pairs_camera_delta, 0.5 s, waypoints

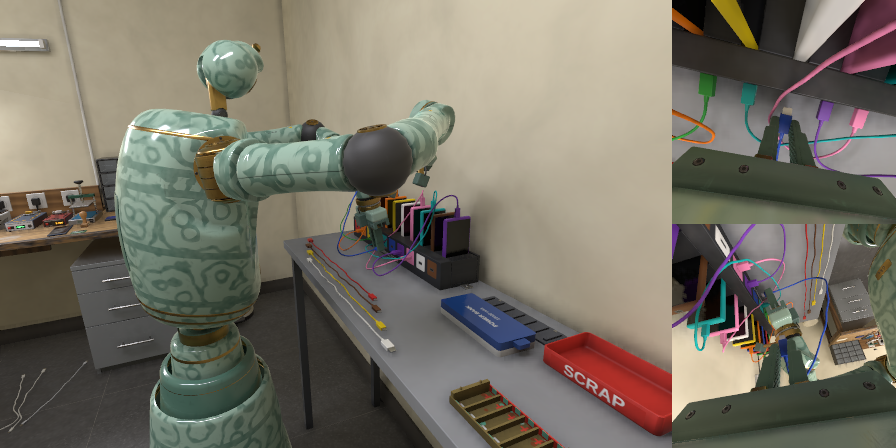R 136 -99 907, -24 47 85, -93 13 -33, 11. L 123 63 1089, 24 92 32, 35 23 -91, 15. Base. Camera 406, -4 -96 -26

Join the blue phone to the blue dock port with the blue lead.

R: position x=+0 y=+0 z=+0 rotation rx=+0.0 ry=+0.0 rz=+0.1 grip=-11 | L: position x=+13 y=-2 z=+7 rotation rx=+0.0 ry=-0.1 rz=+0.0 grip=-15 | base forward=+0 left=+0 turn_left=+0.0
